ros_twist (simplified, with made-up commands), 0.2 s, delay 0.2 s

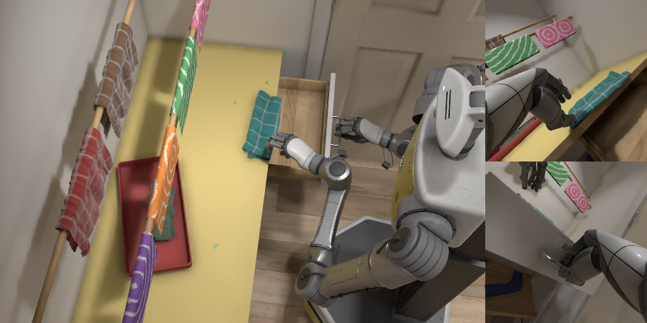R 296 -356 667, 76 -13 -64, 63 -10 77, 3, tips 17 41 133, 26 57 136, 7 63 136, -11 64 131. L 480 -152 825, 63 -23 -74, -70 26 -67, 34, tips 14 -26 134, 25 -76 135, 7 -76 135, -11 -76 131. Base. Camera 349 765 2441, 13 -46 -88, -96 -27 0

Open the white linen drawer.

right_twist: {linear: {x: -0.041, y: -0.006, z: 0.000}, angular: {x: 0.00, y: 0.00, z: 0.00}}
right_gripper: {position: 0.000}
right_thumb: {thumb_x: 0.000, thumb_y: 0.000, thumb_z: 0.000}
right_index: {index_x: 0.000, index_y: 0.000, index_z: 0.000}
right_middle: {middle_x: 0.000, middle_y: 0.000, middle_z: 0.000}
right_ring: {ring_x: 0.000, ring_y: 0.000, ring_z: 0.000}
left_twist: {linear: {x: 0.000, y: 0.000, z: 0.000}, angular: {x: 0.00, y: 0.00, z: 0.00}}
left_gripper: {position: 0.034}
left_thumb: {thumb_x: 0.000, thumb_y: 0.000, thumb_z: 0.000}
left_index: {index_x: 0.000, index_y: 0.000, index_z: 0.000}
left_middle: {middle_x: 0.000, middle_y: 0.000, middle_z: 0.000}
left_ring: {ring_x: 0.000, ring_y: 0.000, ring_z: 0.000}
cmd_vel: {linear: {x: 0.000, y: 0.000}, angular: {z: 0.00}}
